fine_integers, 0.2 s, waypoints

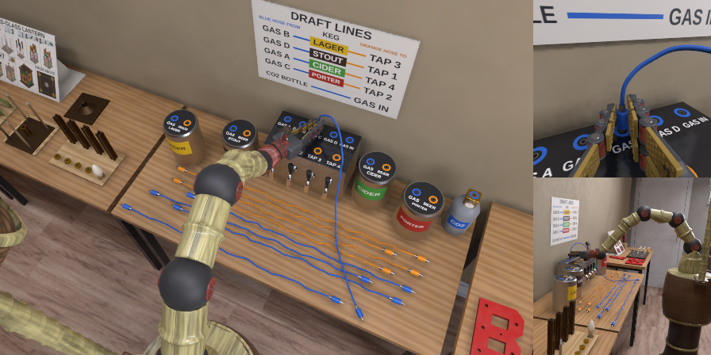R 924 3 1019, 91 -37 -18, -38 -93 1, 16. Base. Camera -8 -294 2242, 46 26 -85, 41 -91 -6
92423,270,101927,21949,-4215,18293,1634,0,0,0

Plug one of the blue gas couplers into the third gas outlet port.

92080,266,100266,22161,-4204,18032,0,14,-13,0
